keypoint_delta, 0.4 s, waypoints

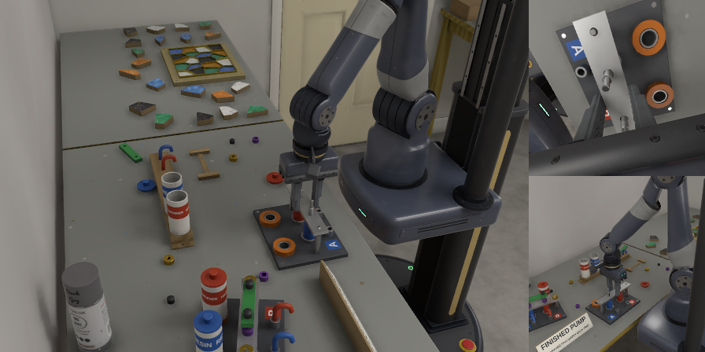R 101 722 938, 0 100 0, -96 0 -29, 32. Base. Camera 808, 1 57 82, 100 -2 0

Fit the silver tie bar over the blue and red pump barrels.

R500509500493499498508499502 B500500500
